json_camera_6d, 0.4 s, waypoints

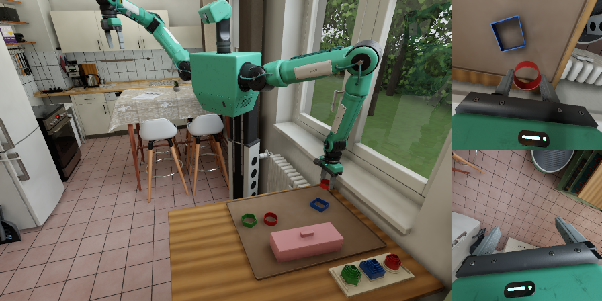R -554 -528 1179, 3 89 45, 75 28 -60, 110. L 489 156 1127, 3 89 46, -27 -44 86, 50. Base. Camera 757, -2 -89 -45
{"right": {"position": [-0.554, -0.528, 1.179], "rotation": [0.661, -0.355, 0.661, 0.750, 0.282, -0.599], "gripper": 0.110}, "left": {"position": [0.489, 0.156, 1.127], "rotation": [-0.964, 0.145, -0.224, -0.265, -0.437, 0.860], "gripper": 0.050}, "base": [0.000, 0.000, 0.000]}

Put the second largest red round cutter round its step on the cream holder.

{"right": {"position": [-0.553, -0.528, 1.178], "rotation": [0.661, -0.354, 0.661, 0.750, 0.281, -0.599], "gripper": 0.110}, "left": {"position": [0.494, 0.214, 0.973], "rotation": [-0.969, 0.135, -0.209, -0.248, -0.437, 0.864], "gripper": 0.045}, "base": [0.000, 0.000, 0.000]}
